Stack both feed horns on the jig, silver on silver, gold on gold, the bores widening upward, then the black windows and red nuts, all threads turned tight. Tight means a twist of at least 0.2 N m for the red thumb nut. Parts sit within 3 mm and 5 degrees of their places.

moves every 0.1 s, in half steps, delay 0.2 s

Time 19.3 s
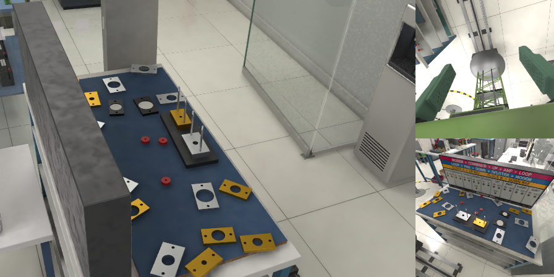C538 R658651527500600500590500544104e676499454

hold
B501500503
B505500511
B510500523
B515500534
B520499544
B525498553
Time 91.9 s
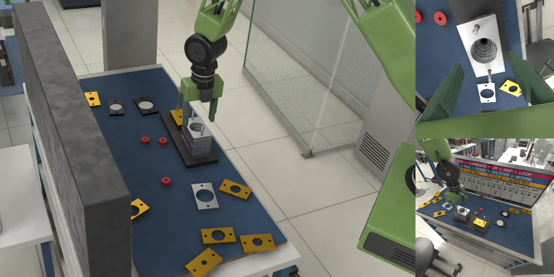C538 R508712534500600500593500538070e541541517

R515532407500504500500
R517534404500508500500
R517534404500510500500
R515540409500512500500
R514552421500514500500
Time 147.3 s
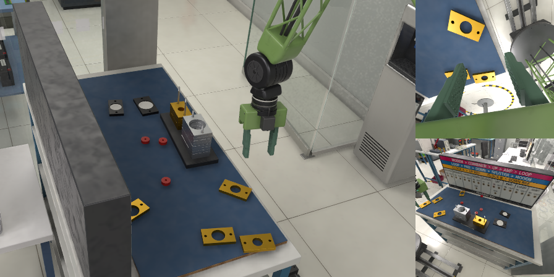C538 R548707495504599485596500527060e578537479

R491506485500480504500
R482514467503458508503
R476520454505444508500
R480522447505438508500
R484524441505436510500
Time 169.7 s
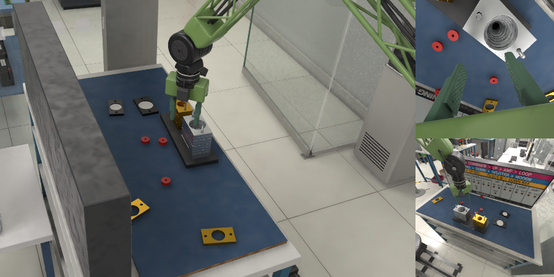C538 R498712529500600500595500470060e559561486

R528514398498542500500
R532514397498540500500
R535514399500538500500
R537512399500536498500
R537514401498534498500
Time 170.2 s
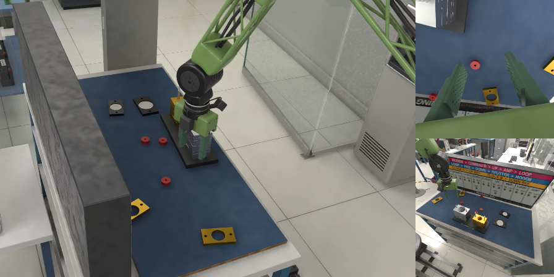C538 R505716501499600500575501434060e557553472

R539514403498534500500
R539512401500536500500
R539512401500536500500
R535522405498536500500
R534536415498536500500
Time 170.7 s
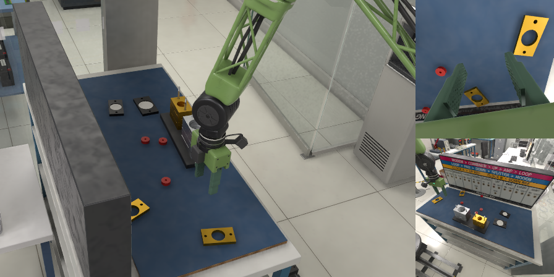C538 R514720476500600500552501415060e554548457

R525548436500532498500
R513552465500524498500
R505540488498516500500
R502520496
hold
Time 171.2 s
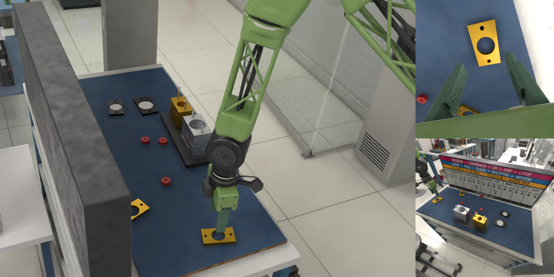C538 R522730454500600501521501402060e546553446

hold
hold
R500522502
R500544500
R498550500
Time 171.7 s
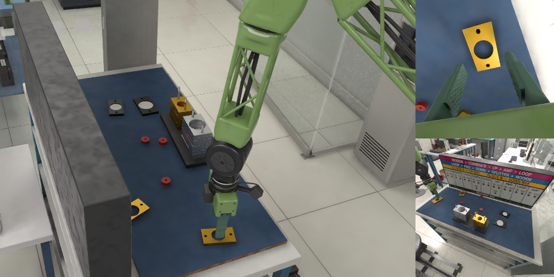C538 R523733453500600500518500402060e544555447

R500538500
R502528500
R498520500
R500510500
hold
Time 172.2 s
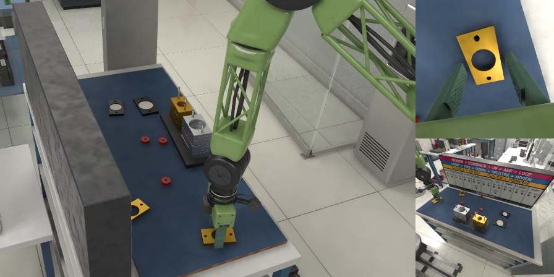C538 R523743453500600500518500402060e538565449

hold
R500500500500500500460
R500500500500500500460
R500500500500500500460
R500500500500500500460
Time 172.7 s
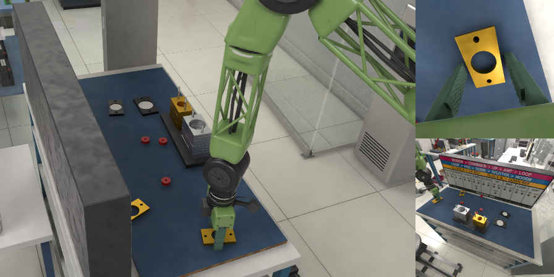C538 R523744453500600500518500402057e537566449

R500500500500500500490
R500500500500500500490
R500500500500500500490
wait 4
R500472500
R498442502
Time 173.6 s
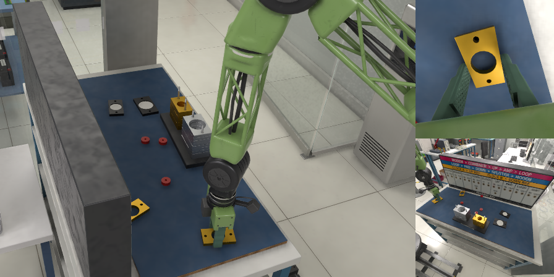C538 R523744453500600500518500402048e537566449

R497416512500496500500
R490408527500490500500
R480420552500478500500
R472442576500468500500
R463466593500464498500
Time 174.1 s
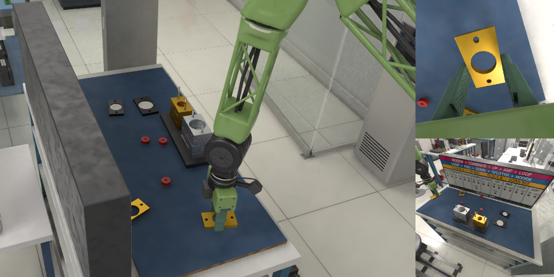C538 R522731455500600500520500402048e547552448

R461476599502462500500
R461482599502460500500
R461482599500460500500
R461482599500462500500
R463480601500462502500
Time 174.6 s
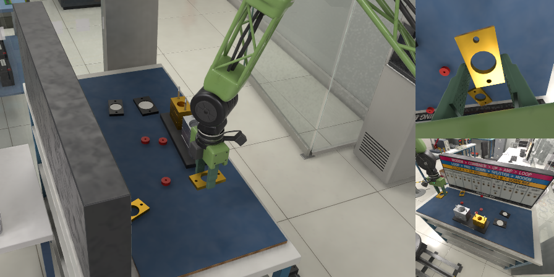C538 R512718480500600500553500415048e555549461

R463480601502460502500
R467480601502458500500
R471480600500458500500
R474478602500456502500
R478476604500456502500
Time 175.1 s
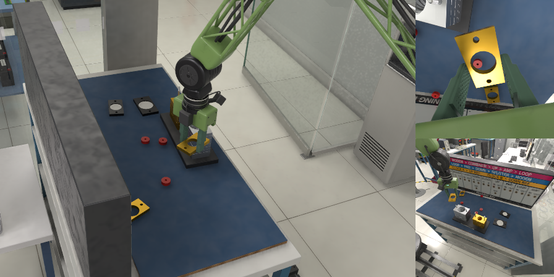C538 R503713508500600500581500441048e558553475

R482478604502456500500
R486478605502454500500
R488476603500452500500
R492474605500454500500
R492478603502452500500
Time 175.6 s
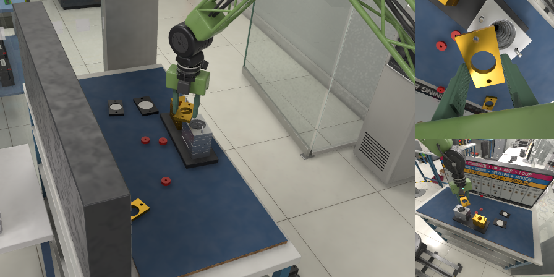C538 R497706537500600500598500480048e562560489

R492492601502450502500
R493510591500452502500
R495532563500462500500
R498542530502474500500
R499528508502486500500
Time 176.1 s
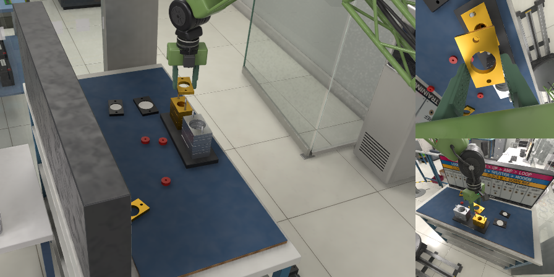C538 R495703564500600500597500525048e564570503

R500510502
hold
hold
R500504498
R500512498498500500500
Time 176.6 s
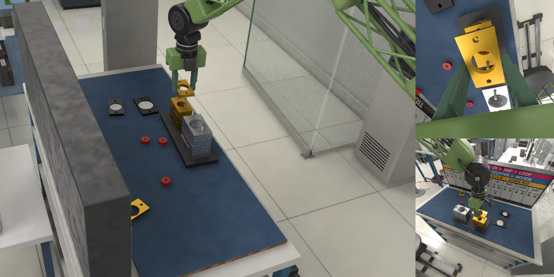C538 R494709568500600500593500537048e563576506

R500516500
R500518502
R500522500
R500524500
R500518500
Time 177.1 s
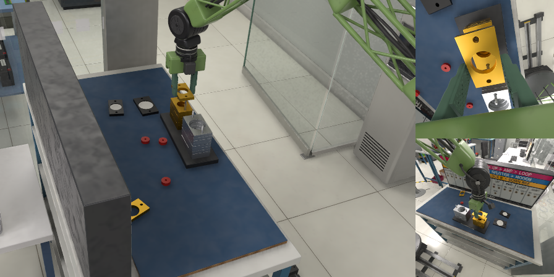C538 R494713568500600499593500537048e562578507

hold
hold
hold
R500520500
R500538500
R500536500
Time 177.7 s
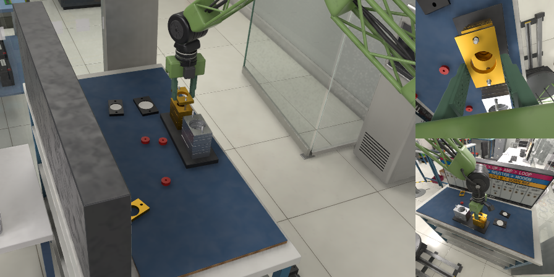C538 R494716568500600499593500537048e561580508

R500516500
R502504500
R500504500
hold
hold
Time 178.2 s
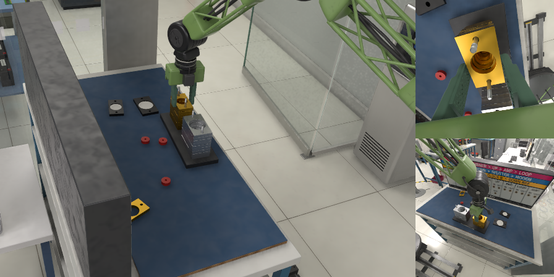C538 R494722568500600499593500537048e560584510

R500502498500500500513
hold
hold
hold
R500484500
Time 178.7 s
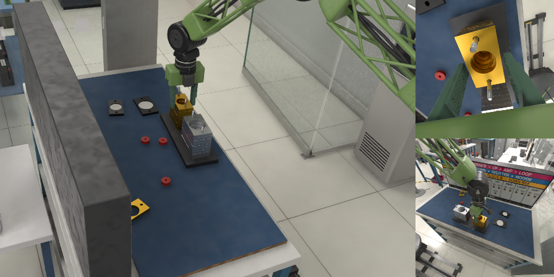C538 R494723568500600500593500538060e560584509

R500456500
R491434485500490500500
R477428458500472500500
R461448431500456500500
R452482415500444500500
